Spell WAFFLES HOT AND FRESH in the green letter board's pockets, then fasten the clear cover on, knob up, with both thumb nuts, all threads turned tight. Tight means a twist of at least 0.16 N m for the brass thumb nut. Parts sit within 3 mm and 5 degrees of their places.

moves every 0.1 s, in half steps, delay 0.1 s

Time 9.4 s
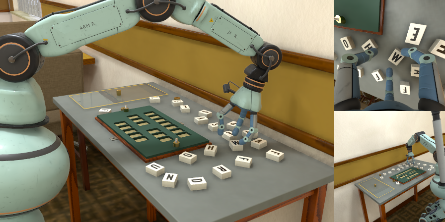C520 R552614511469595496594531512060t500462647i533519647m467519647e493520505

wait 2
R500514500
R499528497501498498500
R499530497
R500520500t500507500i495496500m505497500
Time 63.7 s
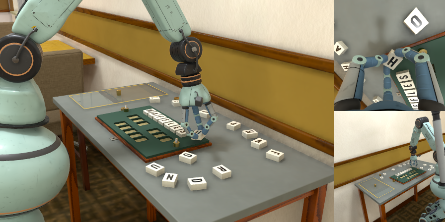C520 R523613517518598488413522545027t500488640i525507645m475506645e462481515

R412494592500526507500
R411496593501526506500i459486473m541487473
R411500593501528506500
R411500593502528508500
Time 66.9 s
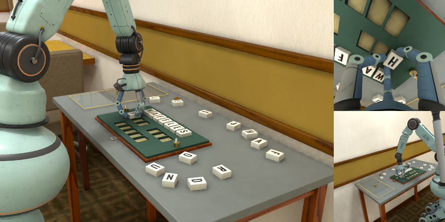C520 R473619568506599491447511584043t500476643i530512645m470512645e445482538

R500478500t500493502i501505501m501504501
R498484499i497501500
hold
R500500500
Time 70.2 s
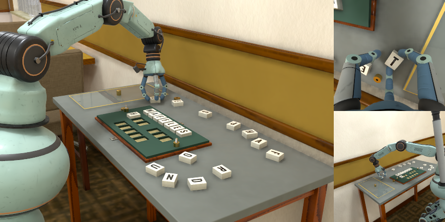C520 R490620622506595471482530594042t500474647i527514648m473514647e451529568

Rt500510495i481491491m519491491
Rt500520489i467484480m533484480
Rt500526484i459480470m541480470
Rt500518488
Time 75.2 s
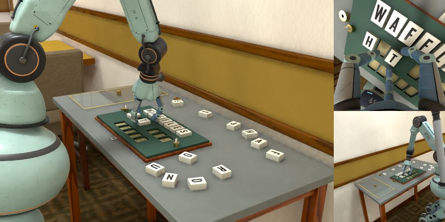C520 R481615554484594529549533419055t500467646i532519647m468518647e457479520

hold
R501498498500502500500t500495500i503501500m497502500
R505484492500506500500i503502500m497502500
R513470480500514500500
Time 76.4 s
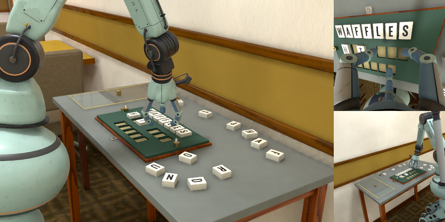C520 R502607522504594533490533406061t500461646i533519647m467519647e457474502

R561510399496554500500
R557516401496554500500
R547524416498548499500
R536530438498536499500
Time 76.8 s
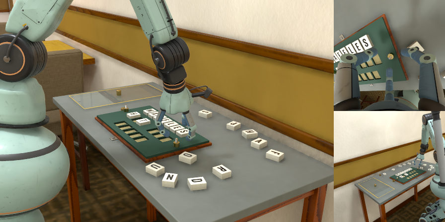C520 R515610500515595528454531417061t500461646i533519647m467519647e463477494

R521528466497520501500
R509522489498510499500
R501512498498504499500
hold
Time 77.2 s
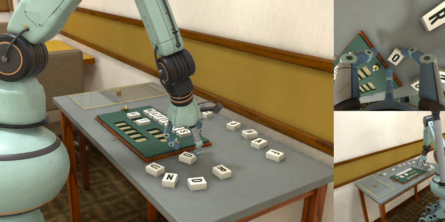C520 R519616494519595525443531424061t500461646i533519647m467519647e468481492

hold
hold
hold
R501512503500498500500
R501522503
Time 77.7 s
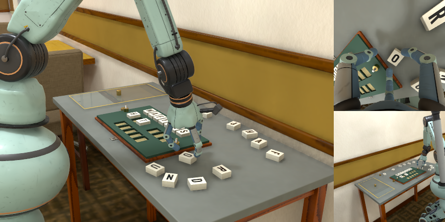C520 R519616494519595524443531424061t500461646i533519647m467519647e468481492

R502524501
R500520500t500505500i495497500m505497500
Rt500511500i490494500m510494500
Rt500511500i490494500m510494500
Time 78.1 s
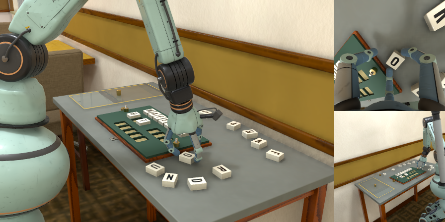C520 R519621494519595524444531423055t500464646i531518647m469518647e471484491

R500500500t500511500i490494500m511494500
Rt500509500i498500499m502500499
Rt500505498i488495495m513494495
Rt500514492i473487485m527487485
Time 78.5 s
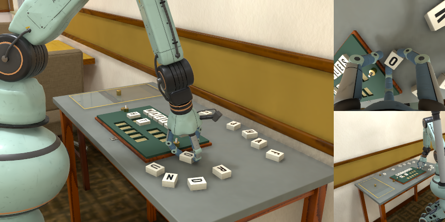C520 R519621494519595524444531423039t500478646i527514647m473513648e471484491

Rt500523485i461480473m539480473
Rt500522486i459481471m541482470
Rt500516490m540485472
R500496500500498500500t500513492i460485473
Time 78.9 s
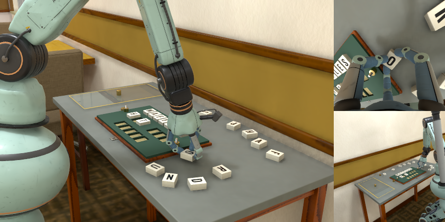C520 R519621494519595524444531423026t500489639i525506645m475506645e471484491

R499478502500494500500i460486473
R497458505500484500500
R490448520500458500500
R482448533498432499500
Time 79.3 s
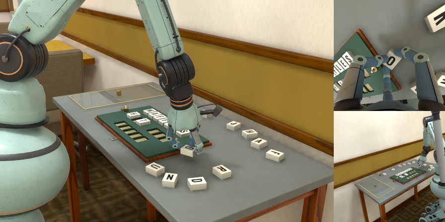C520 R518614495516595526452531418026t500489640i525506645m475505645e466479492

R475456544498414499500
R470464552498404499500
R468474555498402499500
R467480557498400499500
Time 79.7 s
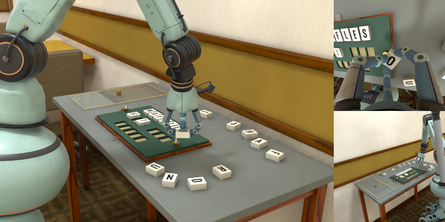C520 R513606503502596529503529404026t500489640i525506645m475505645e462477495

R468486555499402497500
R467488557499402497500
R465490556499404497500
R465492556501402498500
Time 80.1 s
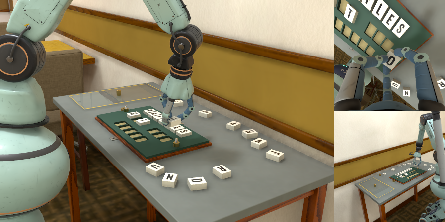C520 R504602517483596520574526438026t500489640i525505645m475505645e459476504

R464496558501402498500
R466498559501402498500
R466498559504402498500
R467500557504402498500
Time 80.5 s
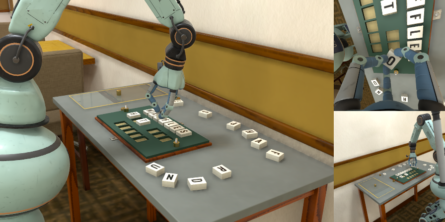C520 R496602529476597503597524505026t500489640i525505645m475505645e456476513

R465502556503402499500
R465504556503404499500
R465506556504402500500
R467508557504402500500
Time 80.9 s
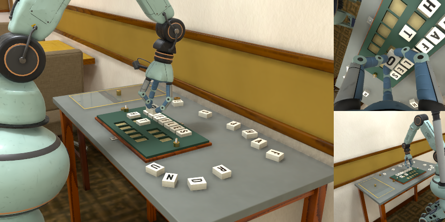C520 R488602540480597488568523569026t500489640i525505645m475505645e451476521

R467512557504402500500
R467514557503402502500
R469520554503404502500
R471528550503406502500
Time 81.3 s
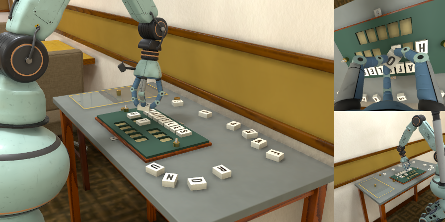C520 R482604551490597480511521597026t500489640i525505645m475505645e448477527

R476536539502418501500
R482542529502436501500
R492536516502464501500
R497528505502486501500t500514491i459487473
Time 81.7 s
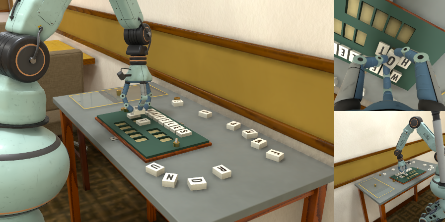C520 R477613560503598479450520585026t500489640i525506645m475505645e446481536

hold
R500504500
R500500500
hold
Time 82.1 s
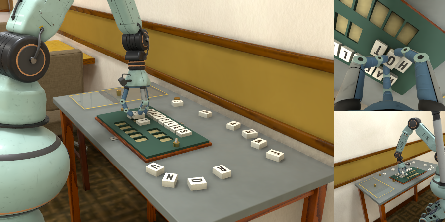C520 R477616561503598479448519583026t500489640i525506645m475505645e447482537

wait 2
R503502499498500499500
R503506499497500498500
R502508501
R500508500
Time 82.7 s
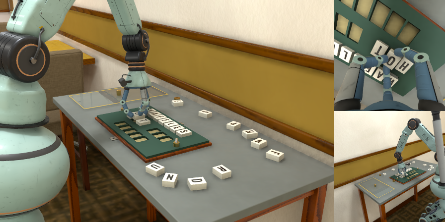C520 R478617561504597478448521583026t500489640i525506645m475505645e447483537

R503506499
R504506498498498499500t500511494i469487482m532489482
R501506498496498495500t500504498i488496496m512496496
R497506501494500487500t500499500i501501500m499500500
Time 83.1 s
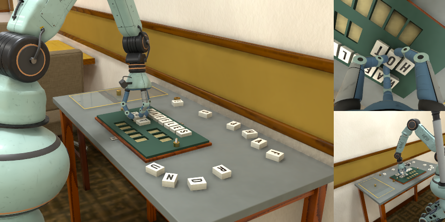C520 R478618561506597477448523582026t500489640i526506645m475505645e448484539

R496508502494500482500t500497500i502502500m498501500
R494506501494500482500t500495501i503502500m496502500
R494500501495500490500t500485504i504507500m494508501
R497494501t500484505i506508501m494512501
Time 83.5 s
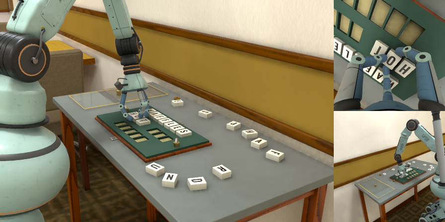C520 R477619561516595473451532581036t500482641i529508645m471507645e445484541

R500486500t500486505i505512502m495512502
R500480500t500492503i500507502m496510502
R500486500i497502501m501503501
Rt500498501m503499500
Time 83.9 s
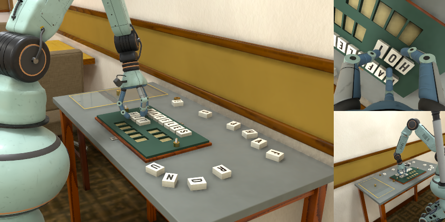C520 R477615561516595473451532581056t500468646i532519647m467520647e444482540

hold
Rt500499500
R503498499t500495500i503502500m498501500
R514488492m497501500
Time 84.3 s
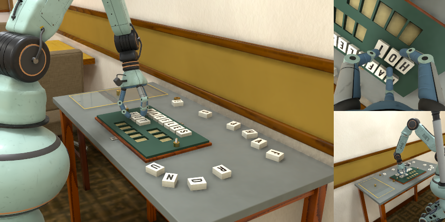C520 R477615561516595472451532581055t500465647i531518647m469518647e444482540

R531478484501498498500
R558478470501496498500
R582484459500496500500
R602488450500494500500
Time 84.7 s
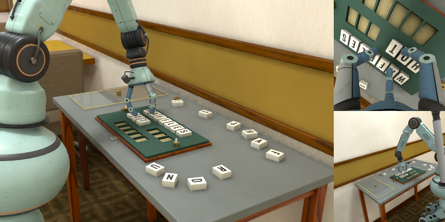C520 R489611555517595473449532580061t500462647i533519647m467519647e447481534

R611490446500494500500
R616494442500494500500
R619496442499494497500
R616498442499494497500
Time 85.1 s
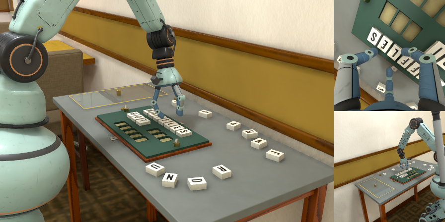C520 R514609543518595474446531578061t500462647i533519647m467519647e458484528

R616498442501494498500
R616500442501494498500
R616502442498492499500
R618504443498492499500
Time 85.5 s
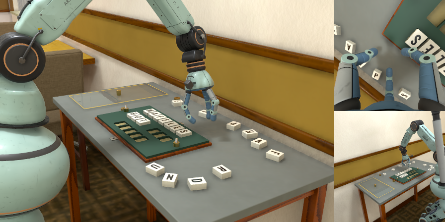C520 R539609530519595475442531575061t500462647i533519647m467519647e469491522

R615504444501494498500
R616508442501494498500
R612512445499494497500
R597516454499494497500
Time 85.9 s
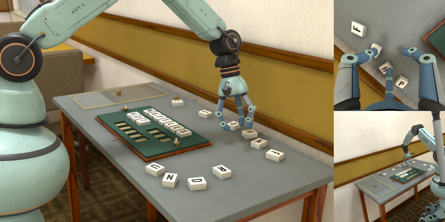C520 R564610518520595476439531573061t500462647i533519647m467519647e482503516

R576518465501496498500
R546520479501496498500
R522518490
R506512499
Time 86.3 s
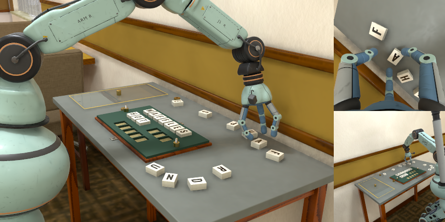C520 R575614513521595477437531571061t500462647i533519647m467519647e488512512

hold
hold
hold
hold
R501512503
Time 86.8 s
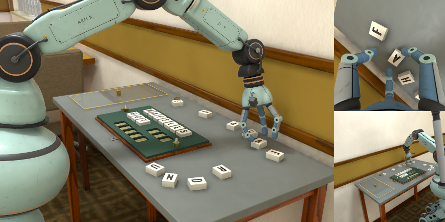C520 R575615513521595477437531571061t500462647i533519647m467519647e489513512

R501524503
R501526503
R500520500t500506500i494496500m506497500
Rt500512500i489493500m511494500
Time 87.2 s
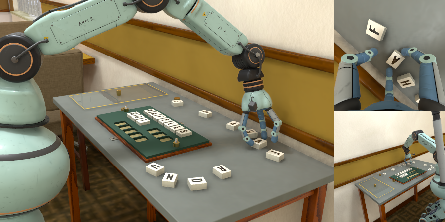C520 R576619513521595477437531571060t500462647i533519647m467519647e490516513

R500504500t500512500i489493500m511494500
Rt500513500i488493500m511494500
Rt500502498i493497497m506497497
Rt500510494i480491490m520491490
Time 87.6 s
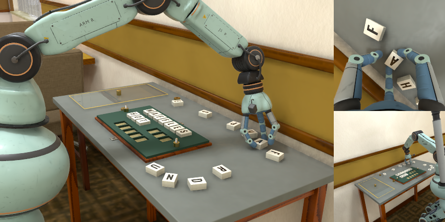C520 R576620513521595477437531571040t500476647i526513648m473513648e490516513

Rt500520488i466484478m534484479
Rt500526484i459481469m541480470
Rt500518489m541484471
Rt500513492i460486472m540485472
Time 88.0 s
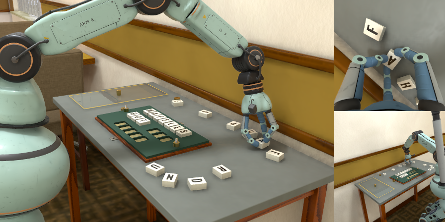C520 R576620513521595477437531571026t500489639i525505645m474506645e490516513

R497496501
R492482502
R480468506499502502500
R453462515501504503500
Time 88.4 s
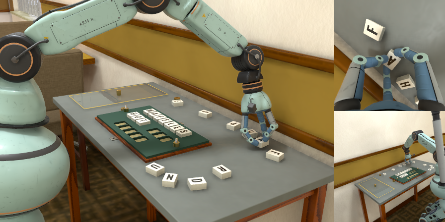C520 R574618513521595477437531571026t500489639i524505645m474506645e488512513

R422468522501506506500
R400474528501506506500
R389482530501508506500
R386486533500508507500
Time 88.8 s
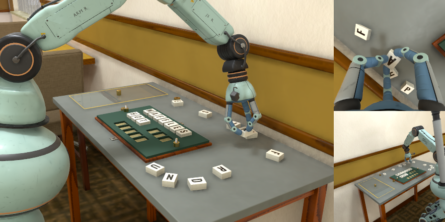C520 R557612518518596477439529574026t500489639i524505645m474506645e478497516

R386492533500508507500
R385496534502508508500i461486473m541487472
R386496533502508508500
R383498533502508508500
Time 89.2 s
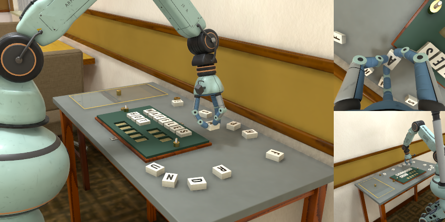C520 R532610525512597477442526578026t500489639i525505645m474506645e466486520

R384502531501508506500
R386506533501508506500
R388510532502508508500
R405514528502508508500
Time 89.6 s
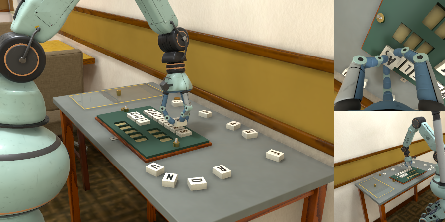C520 R506611532508597478446523581026t500489639i525505645m474506645e456480523

R426518520501506506500
R455520512502504504500
R478518505
R493512503
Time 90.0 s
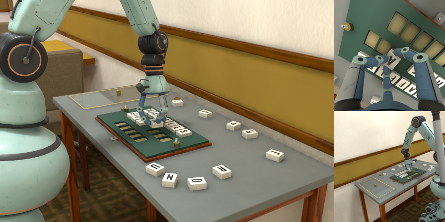C520 R493615536504598479449520583026t500489639i525505645m474506645e454479525

hold
hold
hold
hold
R499504497498502499500
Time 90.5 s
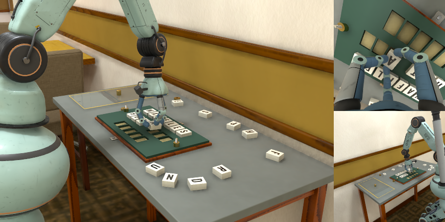C520 R492616536504598479448520583026t500489639i525505645m474506645e454480525

R498506496498502496500
R498508496498502496500
R501508498
R504506500
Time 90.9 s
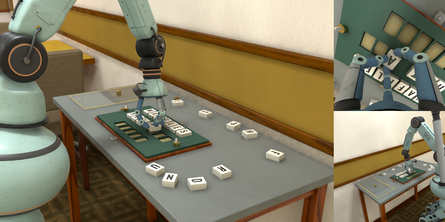C520 R492617536505597477450522584026t500489639i525505645m474506645e455481526

R506504499498500499500t500510494i470487482m531487482
R501504498497500493500t500504498i488496496m512496496
R497506501494500487500t500499500i501501500m499500500
R494508501493500484500t500497500i502502500m498502500
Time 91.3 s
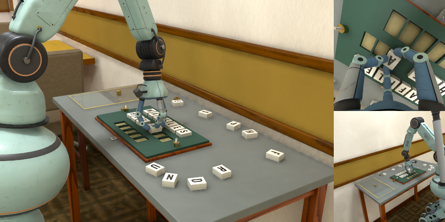C520 R493618536507597476451524584026t500489640i525505645m474506645e455481527

R492508502493500484500t500495501i503502500m496502500
R494502501496498488500t500485505i505507501m494507501
R497494501t500484505i505511501m495511501
R500486500t500486505i505512502m495512502
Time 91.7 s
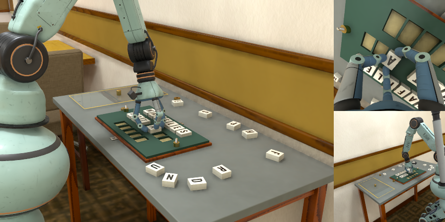C520 R492618536518594472453533582040t500478643i529508645m470510645e452481529

R500480500t500492502i504510501m499508501
R500486500t500495502i499503501m502502501
Ri498499500m503499500
Ri497498500
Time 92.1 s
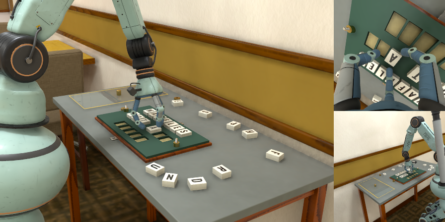C520 R492615536518594473453533582056t500467646i532519647m468519647e451479528

hold
R500498500500502500500t500495500i503501500m497501500
R501486491500512500500
R502476478500524500500
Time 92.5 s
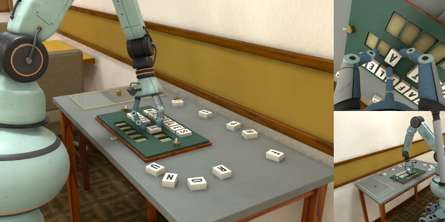C520 R492615535518594472455533583057t500464647i531518647m468518647e451479527

R506476457500542500500t500499500i501501500
R507480436500558500500
R510486419499568502500
R511490410499574502500
